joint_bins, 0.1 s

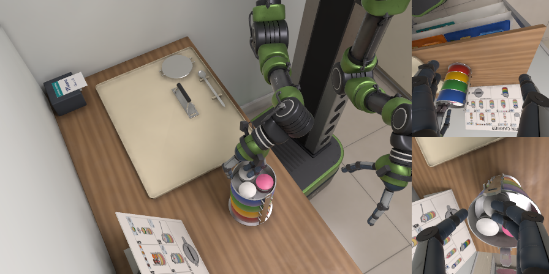R joints -55 38 70 -52 -88 -113, 544 232 200, 24 -8 -97, -91 32 -26, 38, tips 0 -29 145, 12 25 146, -12 26 146. L joints 58 -8 137 16 -85 -161, 343 477 203, 38 -19 -91, 45 89 0, 126, tips 0 75 145, 12 -74 147, -12 -74 147. Torso joints 658. Base. Camera 879 571 1139, -30 -44 -85, -79 62 -4

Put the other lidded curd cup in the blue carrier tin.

128 128 130 128 126 126 84 128 128 128 128 130 128 128 130 128 128 128 128 128 128 128 255 128 128 128 128 128 128 128 128 128 128 128 128 128
